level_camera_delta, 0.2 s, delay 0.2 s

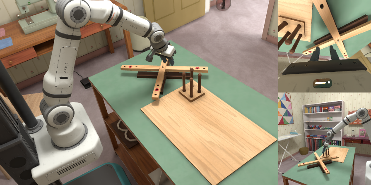R 49 726 1045, 24 92 31, -78 -1 62, 34. Base. Camera 873, -9 65 75, 99 14 0

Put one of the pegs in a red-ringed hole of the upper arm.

R526483437501536499500 B500500500
